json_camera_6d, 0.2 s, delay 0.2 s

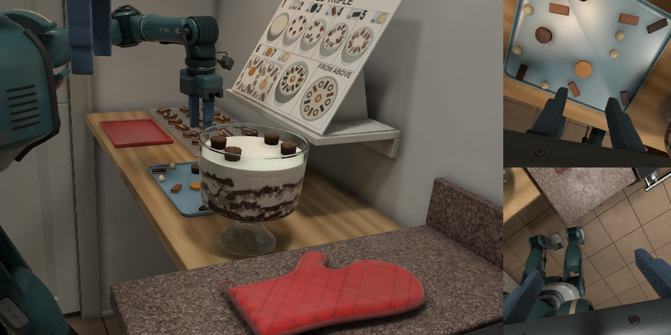R -177 -128 574, -7 93 35, 10 36 -93, 110. L -115 -96 1168, -4 93 37, 59 31 -74, 46. Camera 487, 7 -94 -35
{"right": {"position": [-0.177, -0.128, 0.574], "rotation": [0.992, 0.028, 0.120, 0.102, 0.361, -0.927], "gripper": 0.110}, "left": {"position": [-0.115, -0.096, 1.168], "rotation": [0.805, -0.189, 0.562, 0.592, 0.314, -0.742], "gripper": 0.046}}

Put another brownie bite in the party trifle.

{"right": {"position": [-0.177, -0.128, 0.574], "rotation": [0.992, 0.028, 0.120, 0.102, 0.360, -0.927], "gripper": 0.110}, "left": {"position": [-0.130, -0.056, 1.259], "rotation": [0.771, -0.185, 0.609, 0.634, 0.309, -0.709], "gripper": 0.046}}
